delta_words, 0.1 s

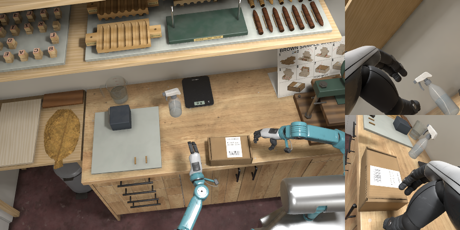R 321 1504 756, -13 99 -6, -83 -7 56, 60, tips 15 9 124, 21 84 126, 4 84 126. L -22 1483 730, -17 50 85, 10 87 -49, 51, tips 15 -14 124, 22 -80 125, 4 -79 125. Base. Camera 1676, -7 84 53, 100 8 0

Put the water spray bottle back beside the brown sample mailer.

R right 46 up 5 near 1 tipnear 1 cw 9 tipleft 1t500500500i500500500m500499500 L right 0 tipaway 0 open 1t500500500m500501500 B500500500
